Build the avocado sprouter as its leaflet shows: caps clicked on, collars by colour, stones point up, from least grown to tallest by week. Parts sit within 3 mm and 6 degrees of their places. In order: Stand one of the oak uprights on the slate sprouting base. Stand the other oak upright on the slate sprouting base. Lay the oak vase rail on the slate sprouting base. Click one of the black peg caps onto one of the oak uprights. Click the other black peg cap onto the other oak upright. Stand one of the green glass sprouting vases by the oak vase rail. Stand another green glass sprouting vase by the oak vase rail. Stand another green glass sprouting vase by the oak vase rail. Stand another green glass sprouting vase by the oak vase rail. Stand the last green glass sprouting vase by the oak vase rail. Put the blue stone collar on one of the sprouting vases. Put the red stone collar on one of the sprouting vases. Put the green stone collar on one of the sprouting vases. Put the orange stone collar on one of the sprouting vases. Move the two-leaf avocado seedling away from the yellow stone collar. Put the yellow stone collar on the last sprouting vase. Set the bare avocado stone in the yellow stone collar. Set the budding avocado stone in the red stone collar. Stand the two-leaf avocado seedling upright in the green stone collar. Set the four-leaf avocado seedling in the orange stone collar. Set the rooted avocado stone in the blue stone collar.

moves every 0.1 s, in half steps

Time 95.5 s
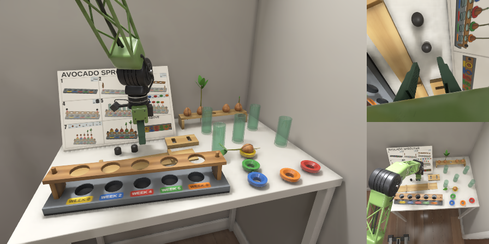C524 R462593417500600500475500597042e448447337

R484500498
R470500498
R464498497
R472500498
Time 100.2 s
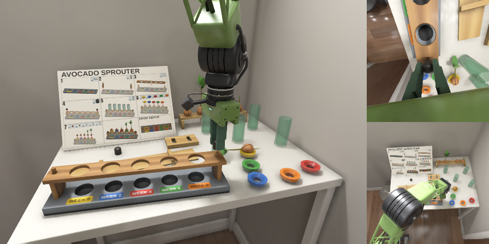C524 R522576374500600500467500594022e484428306

hold
R500500500
hold
hold
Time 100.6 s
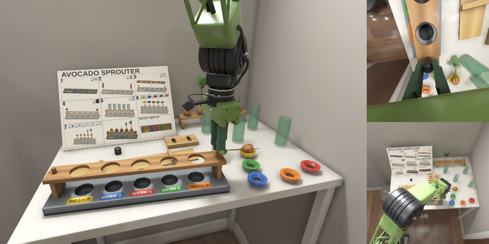C524 R522576374500600500467500594022e484428306

hold
R500508502
R500514502
R500516500
R500514500
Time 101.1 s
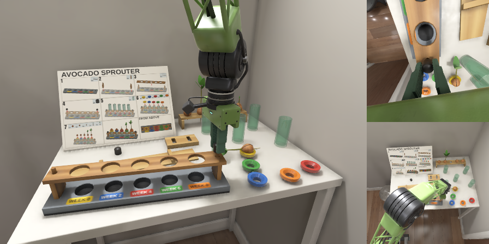C524 R522579374500600500467500594022e484429308

R500516500
R500518500
R500516500
R500516500
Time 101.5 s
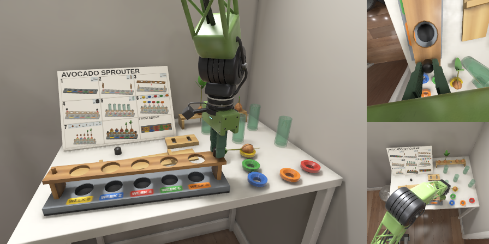C524 R522582374500600500467500594022e485431309

R500516500
R500520500
R500520500
hold
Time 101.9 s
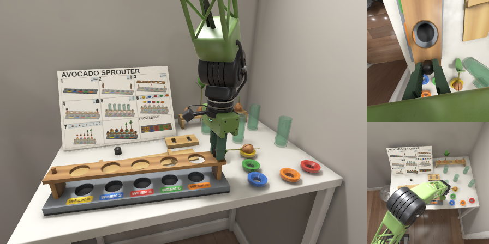C524 R523584374501600501467500595022e486432310

hold
hold
R500502500
R500496500
R500494500
